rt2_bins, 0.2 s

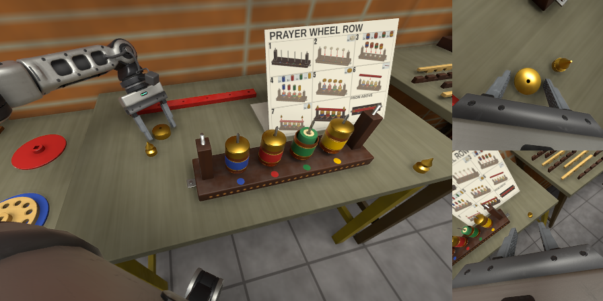R 414 -339 1017, 70 10 -71, 15 -99 0, 43. L 434 367 777, -20 -45 -87, -91 41 0, 68. Base. Head 22 49. Camera 112 30 1168, 61 25 -75, 38 -93 0

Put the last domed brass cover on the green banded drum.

0 128 128 128 128 128 128 154 128 128 128 128 128 128 101 128 128 128 128 128
